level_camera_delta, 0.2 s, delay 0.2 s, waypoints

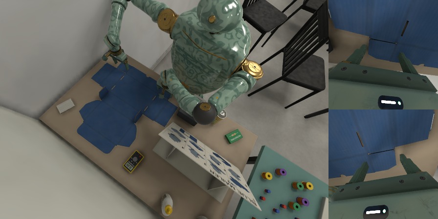R -238 862 644, 5 100 -3, -84 6 54, 90. L 63 861 446, -1 100 9, -83 -6 56, 90. Base. Camera 897, 6 93 35, 100 -7 0

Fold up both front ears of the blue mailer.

R504522499500500500500 L502520500500500500500 B500500500
